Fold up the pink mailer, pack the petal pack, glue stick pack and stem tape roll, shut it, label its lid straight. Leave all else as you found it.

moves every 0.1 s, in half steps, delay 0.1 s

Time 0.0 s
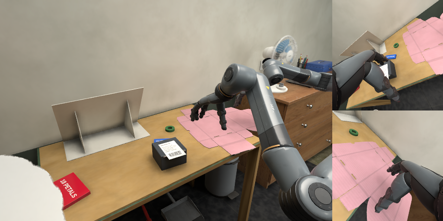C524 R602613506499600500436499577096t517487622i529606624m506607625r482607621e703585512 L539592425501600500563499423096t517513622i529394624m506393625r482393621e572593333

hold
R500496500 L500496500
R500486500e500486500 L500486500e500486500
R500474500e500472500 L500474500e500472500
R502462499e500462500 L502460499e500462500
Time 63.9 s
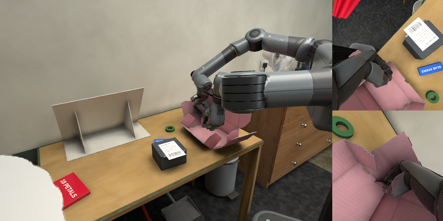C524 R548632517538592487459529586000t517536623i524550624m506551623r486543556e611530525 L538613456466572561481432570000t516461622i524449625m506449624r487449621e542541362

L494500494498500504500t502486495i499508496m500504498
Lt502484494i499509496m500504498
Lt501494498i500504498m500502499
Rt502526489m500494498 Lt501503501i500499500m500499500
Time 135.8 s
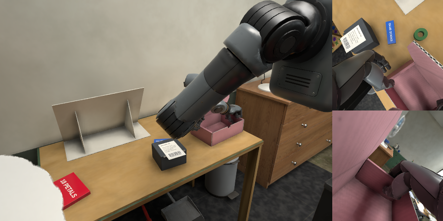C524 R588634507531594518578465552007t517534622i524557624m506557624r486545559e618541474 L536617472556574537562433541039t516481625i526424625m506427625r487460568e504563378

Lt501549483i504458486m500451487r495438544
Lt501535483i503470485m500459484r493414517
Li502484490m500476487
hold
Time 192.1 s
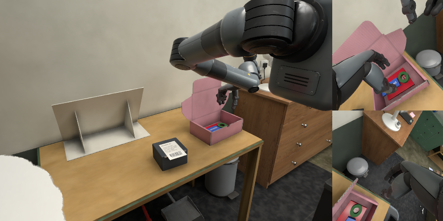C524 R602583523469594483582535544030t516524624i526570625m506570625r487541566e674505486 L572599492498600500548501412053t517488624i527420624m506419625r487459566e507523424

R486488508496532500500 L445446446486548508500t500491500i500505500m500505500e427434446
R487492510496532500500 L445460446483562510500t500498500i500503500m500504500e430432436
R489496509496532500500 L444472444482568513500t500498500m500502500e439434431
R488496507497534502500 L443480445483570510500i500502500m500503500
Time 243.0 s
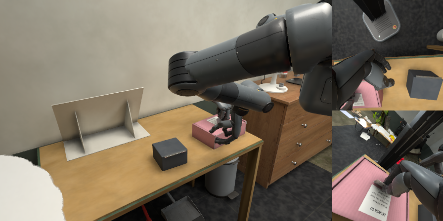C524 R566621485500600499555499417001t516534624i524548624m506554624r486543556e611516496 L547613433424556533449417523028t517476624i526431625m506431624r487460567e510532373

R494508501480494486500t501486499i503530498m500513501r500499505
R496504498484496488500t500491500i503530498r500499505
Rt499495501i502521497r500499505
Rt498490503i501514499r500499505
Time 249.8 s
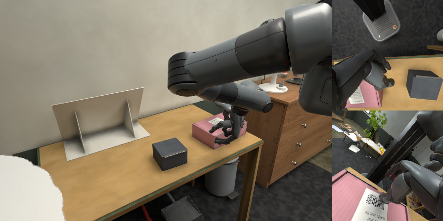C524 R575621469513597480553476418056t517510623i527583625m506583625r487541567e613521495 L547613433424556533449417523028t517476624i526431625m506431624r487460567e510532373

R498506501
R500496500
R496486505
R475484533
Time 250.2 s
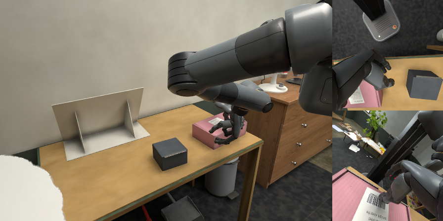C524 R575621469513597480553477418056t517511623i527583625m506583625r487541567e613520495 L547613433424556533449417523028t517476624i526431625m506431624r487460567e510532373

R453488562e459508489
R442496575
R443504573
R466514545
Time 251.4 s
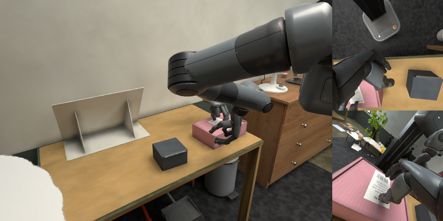C524 R562618486511598483553479418056t517510623i527583625m506583625r487541567e605521493 L546613433424556533449417523028t517476624i526431625m506431624r487460567e510532373

R514388480523500516500
R515376475530500520500
R515386475530500520500
R509430483517500513500
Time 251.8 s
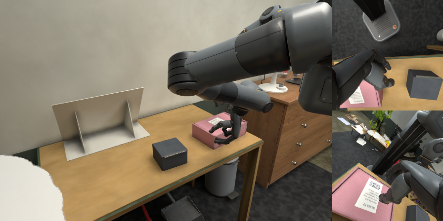C524 R565595483499600502554502416056t517510623i527583625m506583625r487541567e623499497 L547613433424556533449417523028t517476624i526431625m506431624r487460567e510532373

R501476495505500504500
hold
hold
hold
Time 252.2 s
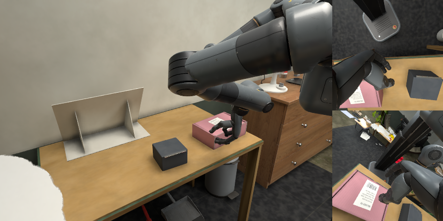C524 R565589482495600507554509416056t517510623i527583625m506583625r487541567e625497497 L547613433424556533449417523028t517476624i526431625m506431624r487460567e510532373

hold
R503498498
R502498499
hold
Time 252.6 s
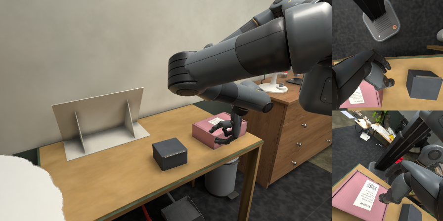C524 R565589482495600507554509416056t517510623i527583625m506583625r487541567e625497497 L547613433424556533449417523028t517476624i526431625m506431624r487460567e510532373

R500500500
hold
hold
hold
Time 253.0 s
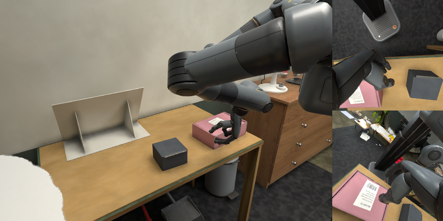C524 R565589482495600507554509416056t517510623i527583625m506583625r487541567e625497497 L547613433424556533449417523028t517476624i526431625m506431624r487460567e510532373

hold
hold
hold
hold
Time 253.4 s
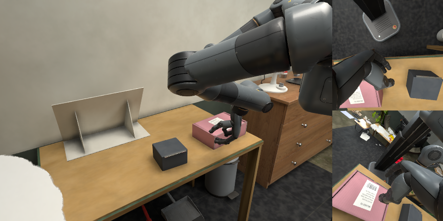C524 R565589482495600507554509416056t517510623i527583625m506583625r487541567e625497497 L547613433424556533449417523028t517476624i526431625m506431624r487460567e510532373

hold
hold
hold
hold
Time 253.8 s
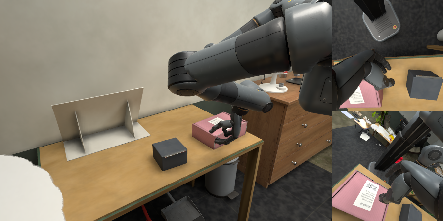C524 R565589482495600507554509416056t517510623i527583625m506583625r487541567e625497497 L547613433424556533449417523028t517476624i526431625m506431624r487460567e510532373

done
